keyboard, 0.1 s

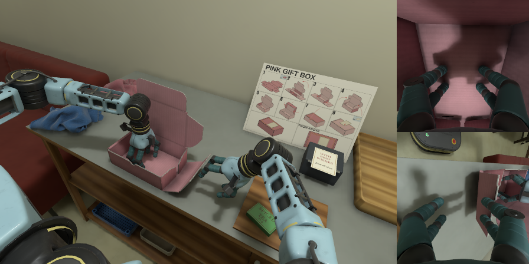R 75 535 430, -52 80 29, -70 -60 40, 65, tips 19 -41 131, 19 40 131, -19 41 131, -19 -41 131. L -165 596 572, 0 100 0, 49 0 87, 54, tips 18 35 131, 19 -35 131, -19 -35 131, -19 33 131. Base. Camera 614, 3 63 78, 100 -5 0

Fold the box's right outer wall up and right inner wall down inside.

R> a13 r4 w7 i1 j2 L> z6
